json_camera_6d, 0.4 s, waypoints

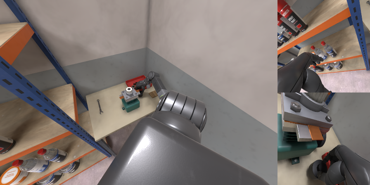R 13 -8 883, 0 68 74, -96 -21 19, 10, tips 15 30 124, 15 66 125, 7 45 63, -10 43 56, -22 42 51. L -394 440 376, 0 67 74, 80 44 -40, 96, tips 15 12 123, 21 -106 124, 4 -106 125, -13 -107 122, -28 -104 102. Base. Head -58 47. Camera 717, 0 -68 -74
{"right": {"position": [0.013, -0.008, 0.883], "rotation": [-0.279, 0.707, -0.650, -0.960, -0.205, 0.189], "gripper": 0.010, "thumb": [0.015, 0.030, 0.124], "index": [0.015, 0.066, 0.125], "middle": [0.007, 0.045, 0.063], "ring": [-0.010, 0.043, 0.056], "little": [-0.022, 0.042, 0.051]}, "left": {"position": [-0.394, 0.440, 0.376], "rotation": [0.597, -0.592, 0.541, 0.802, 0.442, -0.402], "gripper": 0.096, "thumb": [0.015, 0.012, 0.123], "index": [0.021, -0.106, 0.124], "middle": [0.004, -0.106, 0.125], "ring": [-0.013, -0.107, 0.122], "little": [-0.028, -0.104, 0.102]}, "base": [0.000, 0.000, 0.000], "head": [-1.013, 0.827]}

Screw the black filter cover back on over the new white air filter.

{"right": {"position": [0.013, -0.009, 0.885], "rotation": [-0.279, 0.706, -0.651, -0.960, -0.203, 0.191], "gripper": 0.000, "thumb": [0.016, 0.049, 0.117], "index": [0.018, 0.047, 0.119], "middle": [0.007, 0.045, 0.063], "ring": [-0.011, 0.043, 0.056], "little": [-0.022, 0.042, 0.051]}, "left": {"position": [-0.394, 0.440, 0.376], "rotation": [0.597, -0.593, 0.540, 0.802, 0.442, -0.402], "gripper": 0.096, "thumb": [0.015, 0.012, 0.123], "index": [0.021, -0.106, 0.124], "middle": [0.004, -0.106, 0.125], "ring": [-0.013, -0.107, 0.122], "little": [-0.028, -0.104, 0.102]}, "base": [0.000, 0.000, 0.000], "head": [-1.012, 0.826]}
